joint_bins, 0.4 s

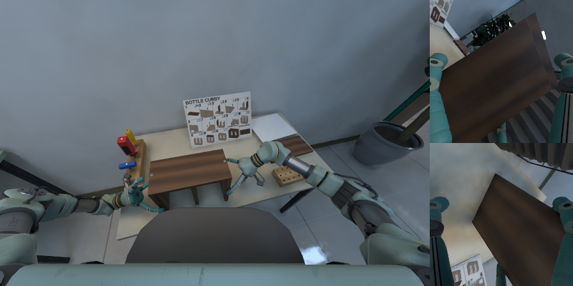R joints 41 37 -61 93 -108 77 92, 426 -68 98, -16 69 -71, -15 69 71, 142, tips 0 -92 140, 79 45 140, -80 45 140. L joints 48 53 -121 69 0 111 159, 357 247 148, 22 -94 28, -6 27 96, 142, tips 0 93 140, 81 -47 140, -81 -46 140. Torso joints 436. Base. Head 0 49. Camera 103 1 729, 66 0 -75, 0 -100 0

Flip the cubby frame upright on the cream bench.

129 128 128 130 127 128 131 255 128 136 131 118 122 133 138 123 132 126 126 129 124 127 130 127 255 128 123 131 125 130 130 127 127 127 128 128 128 128 128 128
